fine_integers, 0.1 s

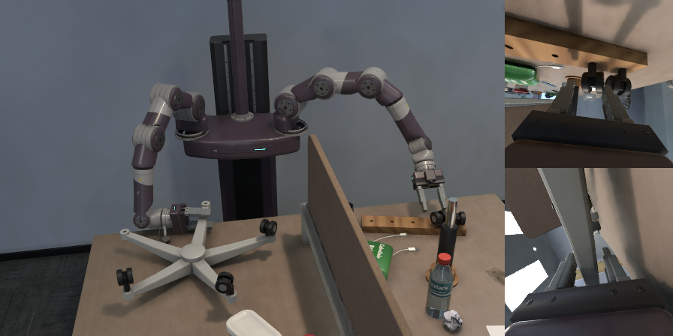R 413 -113 60, 9 100 0, -20 2 -98, 50. L 419 632 85, 78 8 -62, -4 100 7, 52. Base. Camera 2008 119 1146, -87 -4 -49, -2 100 -5
41308,-11281,6012,-15513,2299,911,4958,41869,63245,8477,-97,22388,1011,5185,0,0,0

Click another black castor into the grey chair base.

41493,-11092,5970,-15545,2332,928,4958,42790,62686,5887,-214,22716,236,5234,0,0,0
